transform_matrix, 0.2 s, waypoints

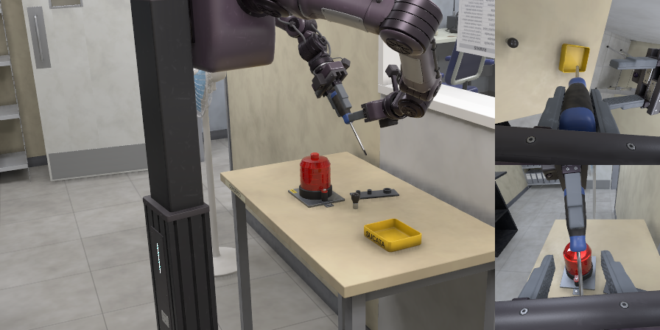R 398 -101 1072, 1 94 -34, 100 0 0, 55. L 400 -17 1075, 0 -67 -74, 0 -74 67, 29. Base. Camera -651 -1378 1476, 45 84 -31, 87 -49 -5
right matrix: -0.001 1.000 0.005 0.398 0.343 -0.005 0.939 -0.101 0.939 0.002 -0.343 1.072; gripper: 0.055
left matrix: 1.000 0.003 0.002 0.400 0.003 -0.741 -0.671 -0.017 -0.001 0.671 -0.741 1.075; gripper: 0.029
base: 0.000 0.000 0.000

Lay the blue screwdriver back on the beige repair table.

right matrix: -0.001 1.000 0.002 0.399 0.343 -0.002 0.939 -0.085 0.939 0.002 -0.343 1.066
left matrix: 1.000 0.002 0.001 0.400 0.003 -0.741 -0.672 -0.017 -0.001 0.672 -0.741 1.075; gripper: 0.000
